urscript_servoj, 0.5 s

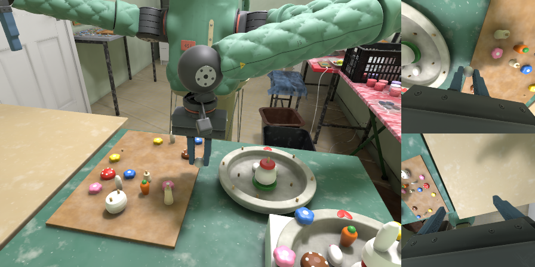R joints 114 52 -94 101 -73 102 -131, 754 -302 296, 0 0 -100, 0 -100 0, 110. L joints 110 42 -113 109 101 -76 69, 738 158 62, 0 -1 -100, 11 -99 1, 23. Torso joints 484. Camera 1185 274 406, -83 -21 -51, -25 97 1
servoj([1.9917, 0.9128, -1.6446, 1.7550, -1.2743, 1.7734, -2.2790]) # right
rq_move(0) # right
servoj([1.9271, 0.7293, -1.9795, 1.9069, 1.7642, -1.3210, 1.2092]) # left
rq_move(202) # left
set_torso([0.484])

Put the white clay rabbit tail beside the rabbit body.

servoj([1.9922, 0.9122, -1.6445, 1.7532, -1.2739, 1.7744, -2.2799]) # right
servoj([1.9299, 0.8843, -1.9955, 1.8463, 1.7453, -1.3682, 0.7034]) # left
rq_move(216) # left
